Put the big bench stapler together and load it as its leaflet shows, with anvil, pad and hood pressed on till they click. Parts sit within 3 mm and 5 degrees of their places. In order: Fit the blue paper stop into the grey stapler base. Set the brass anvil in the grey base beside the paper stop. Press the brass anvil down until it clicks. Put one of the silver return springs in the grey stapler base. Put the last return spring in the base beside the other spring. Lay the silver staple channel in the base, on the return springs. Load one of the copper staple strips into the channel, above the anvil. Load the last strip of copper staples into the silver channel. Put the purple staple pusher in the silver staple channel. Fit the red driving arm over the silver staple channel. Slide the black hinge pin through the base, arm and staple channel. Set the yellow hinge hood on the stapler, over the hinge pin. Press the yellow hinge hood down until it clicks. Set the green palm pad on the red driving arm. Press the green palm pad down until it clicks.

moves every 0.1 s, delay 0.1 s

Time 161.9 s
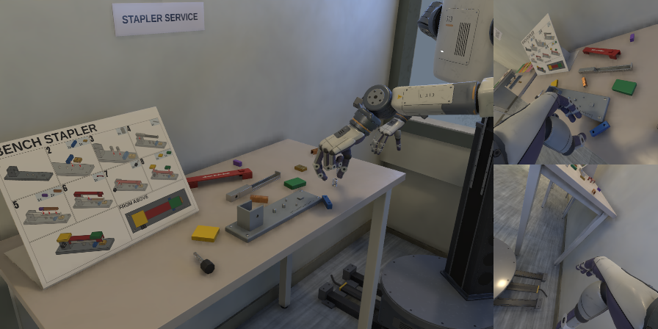C523 R654658676500600500407500462096t515488623i521606624m504606625r487607622l472604602e735572648 L554611501500600500600500510028t515475624i524432626m506432625r490460566l479461559e644545454

L528500467500495500500e531487484 B509489475
L528500465500495500500e532484484 B510489475
L527501465500495499500 B510489475
L527501465500495499500 B509489475
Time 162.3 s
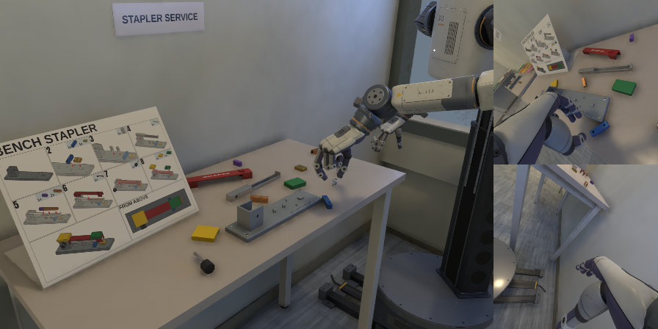C523 R657658683500600500405500469096t515488623i521606624m504606625r487607622l472604602e735572648 L554611501500600500600500509028t515475624i524432626m506432625r490460566l479461559e643540454

L529500466500494500500 B510489475
L530499466500494500500 B511489475
L529500466500495500500 B511489475
L528501466500495500500 B510490475
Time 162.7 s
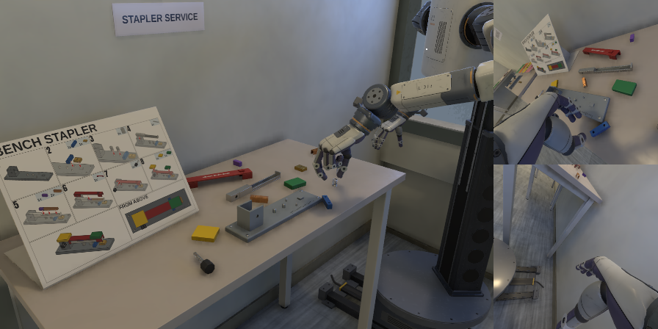C523 R660658689500600500403500477096t515488623i521606624m504606625r487607622l472604602e735572649 L555611501500600500600500510028t515475624i524432626m506432625r490460566l479461559e642534456

L529501466500495500500 B510490475
L530500467500495500500 B511491475
L530500468500495500500 B511491475
L528500469500495499500 B511491476
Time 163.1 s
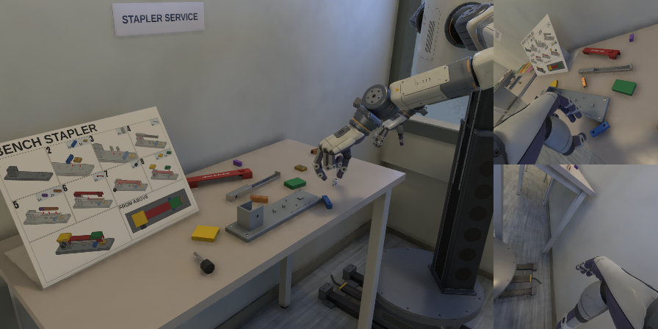C523 R663658695500600500401500484096t515488623i521606624m504606625r487607622l472604602e734572650 L555611501500600500600500509028t515475624i524432626m506432625r490460566l479461559e640526460

L528500469500495500500 B511491477
L528500469500495500500 B511491477
L528500470500495500500 B511492477
L527500471500495500500 B511493477
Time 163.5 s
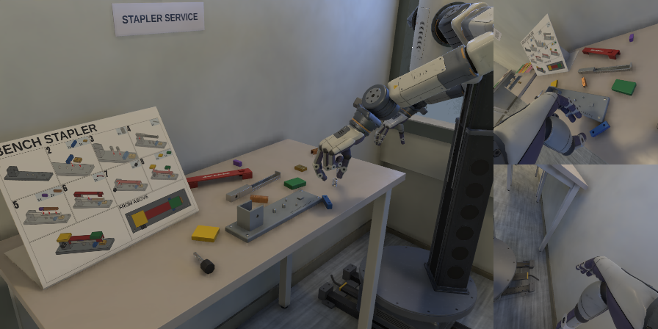C523 R665658701500600500400500491096t515488623i521606624m504606625r487607622l472604602e734572650 L555611501500600500600500509028t515475624i524432626m506432625r490460566l479461559e637517466

L527501472500495499500 B510493477
L526500473500495499500 B510493478
L526499474500496500500 B510494479
L525500475500496500500 B510494480
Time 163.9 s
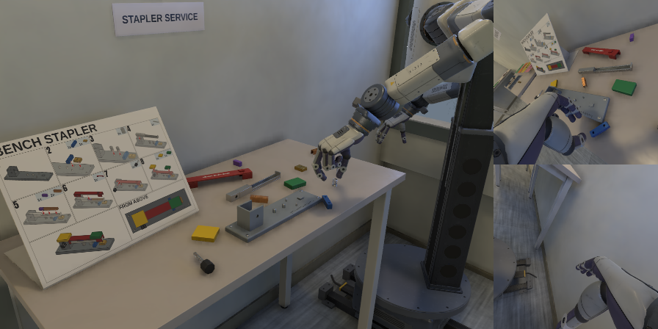C523 R668658705500600500400500498096t515488623i521606624m504606625r487607622l472604602e733572650 L554611501500600500600499509028t515475624i524432626m506432625r490460566l479461559e633509472

L525500475500496500500 B510494480
L523500476500496500500 B509495481
L522500478500496500500 B509495482
L522500478500496500500 B509495483
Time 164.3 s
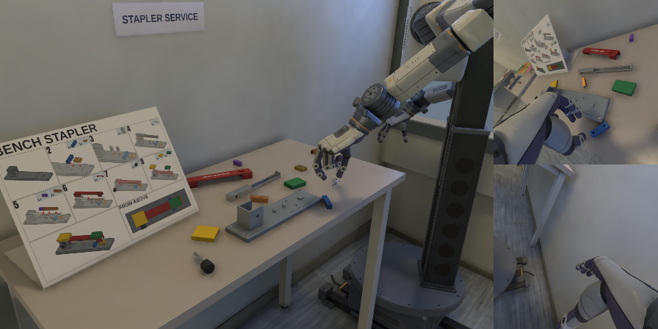C523 R671658708500600500400500504096t515488623i521606624m504606625r487607622l472604602e732572649 L554611501500600500600500509028t515475624i524432626m506432625r490460566l479461559e631504478

L521500480500496500500 B508496483
L520500481500497500500 B508497484
L518500482500497500500 B507497485
L517500482500497500500 B507496486
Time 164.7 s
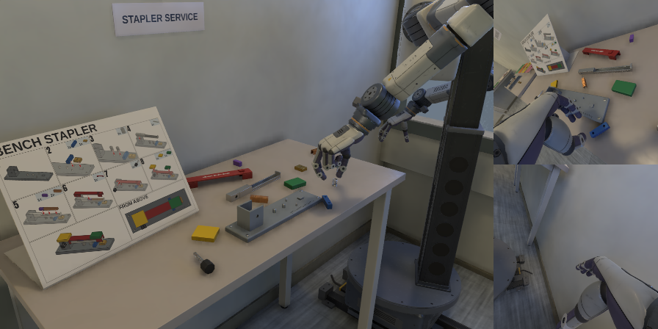C523 R673659711500600500400500509096t515488623i521606624m504606625r487607622l472604602e731572649 L554611501500600500600500509028t515475624i524432626m506432625r490460566l479461559e630501483

L516500485500497500500 B507497487
L516500486500497500500 B506497488
L514501487500498500500 B505497489
L513500488500498500500 B505498490
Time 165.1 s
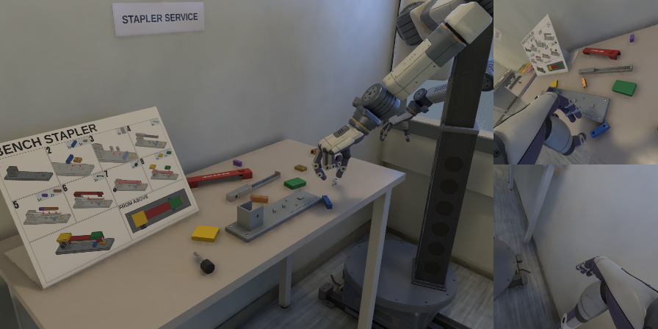C523 R674658713500600500401500513096t515488623i521606624m504606625r487607622l472604602e730572648 L554611501500600500600500509028t515475624i524432626m506432625r490460566l479461559e630500488

L511500489500498500500 B505499491
L510500491 B504499492
L509500492500499500500 B503498493
L508500493500499500500 B503498494
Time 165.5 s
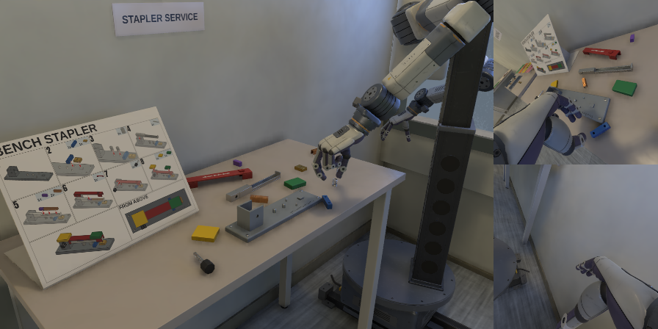C523 R676658713500600500401500516096t515488623i521606624m504606625r487607622l472604602e729572648 L554611501500600500600500509028t515475624i524432626m506432625r490460566l479461559e630500490

L507499494 B503499495
L504500496500499500500 B502500496
L502501497
L501501498 B500500499
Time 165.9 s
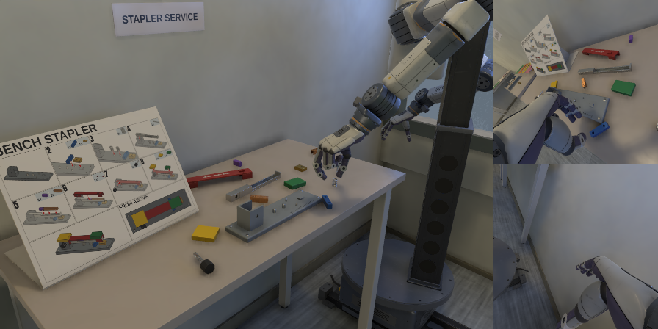C523 R676659714500600500402500518096t515488623i521606624m504606625r487607622l472604602e729572648 L554611501500600500600500509028t515475624i524432626m506432625r490460566l479461559e630499492

hold
L501499500
hold
hold
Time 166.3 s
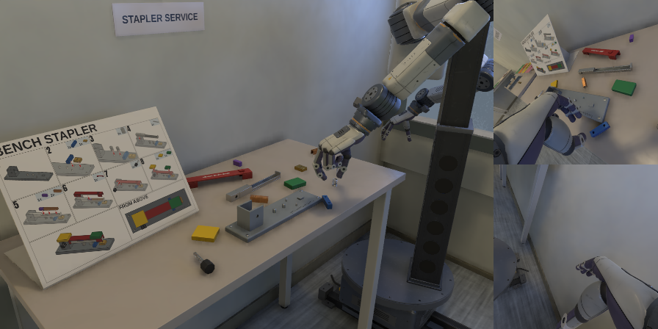C523 R677658714500600500402500518096t515488623i521606624m504606625r487607622l472604602e729572647 L555611501500600500600500509028t515475624i524432626m506432625r490460566l479461559e630500492

L500505500
L501510500
L502517500
L502522501
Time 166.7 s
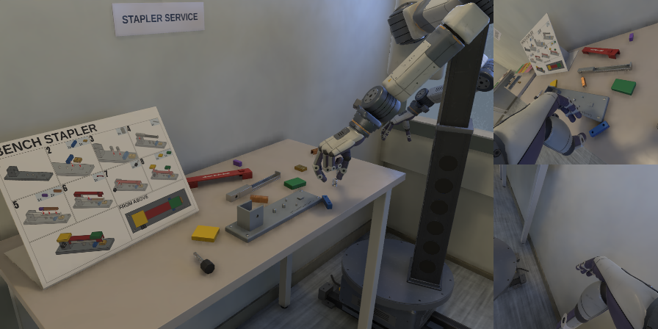C523 R676658714500600500402500518096t515488623i521606624m504606625r487607622l472604602e729572647 L555613501500600500600500509028t515475624i524432626m506432625r490460566l479461559e630501492

L501521501
L500515500
L501509500
L501505500
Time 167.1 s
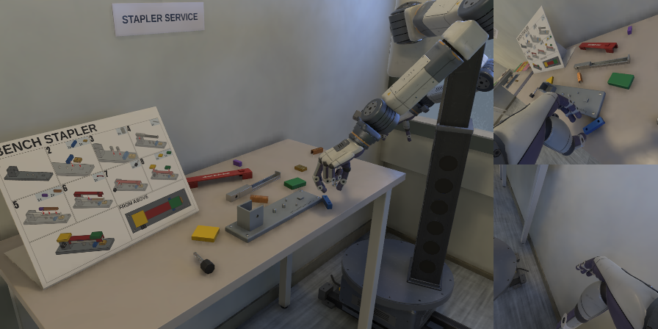C523 R676658714500600500402500518096t515488623i521606624m504606625r487607622l472604602e729572647 L555621501500600500600500509028t515475624i524432626m506432625r490460566l479461559e631509490

hold
hold
hold
L500502500
L500504500
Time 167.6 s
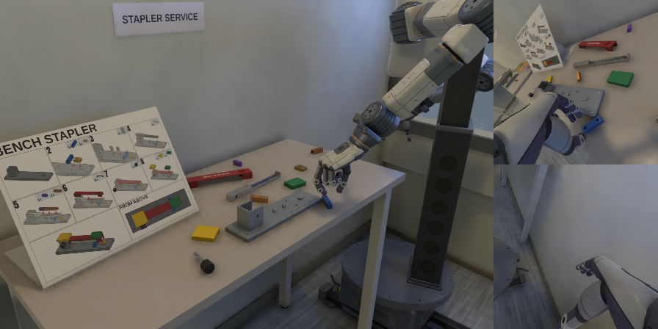C523 R676658714500600500402500518096t515488623i521606624m504606625r487607622l472604602e729572647 L555622501500600500600500509028t515475624i524432626m506432625r490460566l479461559e631511490

L500505500
L500505500499499500500
L500506500
L500506501
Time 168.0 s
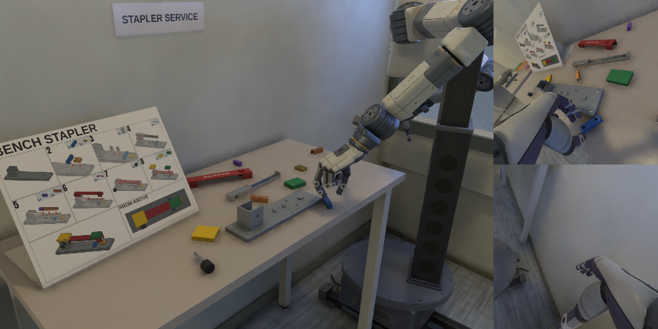C523 R676658714500600500402500518096t515488623i521606624m504606625r487607622l472604602e729572647 L555624501500600500600500510028t515475624i524432626m506432625r490460566l479461559e631513490

L500506500
L500506500
L500506500
L500505500
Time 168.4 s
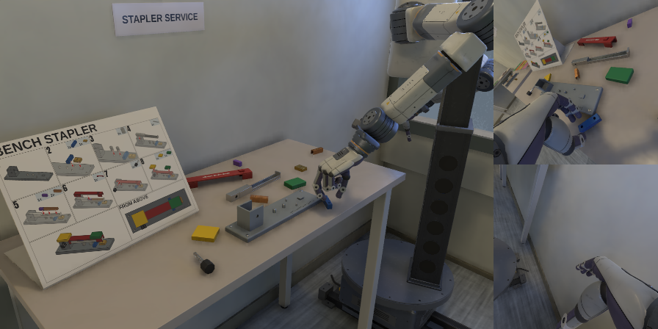C523 R676658714500600500402500518096t515488623i521606624m504606625r487607622l472604602e729572647 L555626501500600499600500510028t515475624i524432626m506432625r490460566l479461559e631515490

L500505500
L500506500
L500506500
L500506500
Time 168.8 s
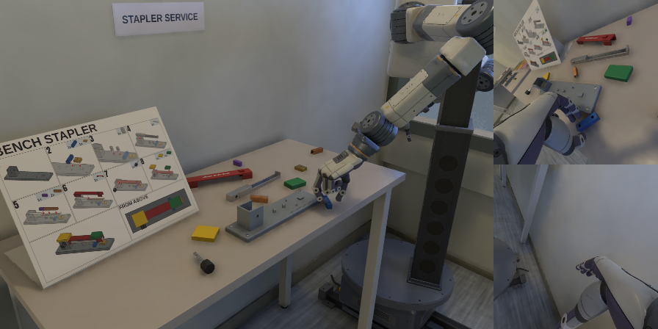C523 R676658714500600500402500518096t515488623i521606624m504606625r487607622l472604602e729572647 L555629501500600500600500510028t515475624i524432626m506432625r490460566l479461559e631517490

L500506500
L500506500
L500506500
L500506500
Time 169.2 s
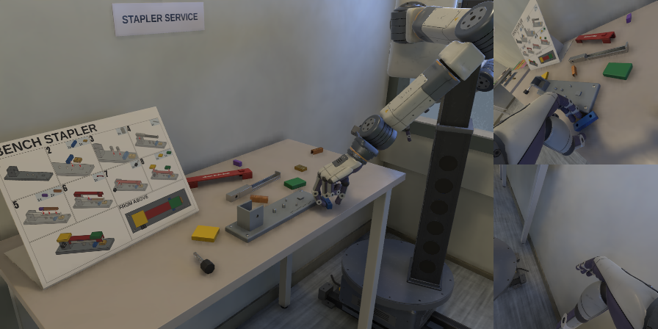C523 R676658714500600500402500518096t515488623i521606624m504606625r487607622l472604602e729572647 L555631501500600499600500510028t515475624i524432626m506432625r490460566l479461559e631520490

L500505500
L501506499
L500500500i500499500
hold
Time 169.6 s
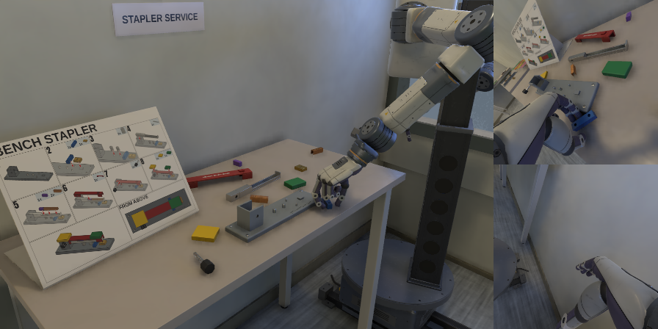C523 R677659714500600500402500518096t515488623i521606624m504606625r487607622l472604602e729572647 L555632501499600500600501510028t515475624i524432626m506432625r490460566l479461559e631522490

L499500499
hold
L501500500
hold
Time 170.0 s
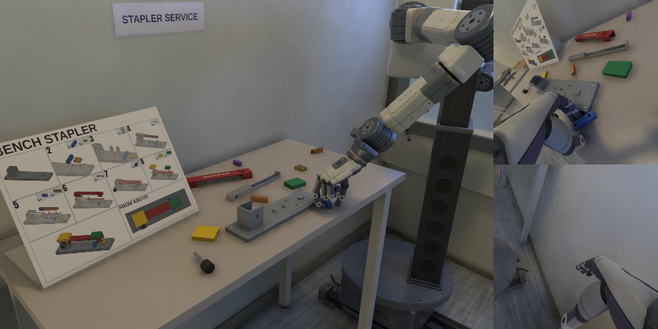C523 R676658714500600500402500518096t515488623i521606624m504606625r487607622l472604602e729572647 L555632501500600500600500510028t515475624i524432625m506432625r490460566l479461559e631521490

Lt500496500i500505500m500505500
L500499499
L501498499t500496500i500506500m500505500
L501498500t500496500i500506500m501505500
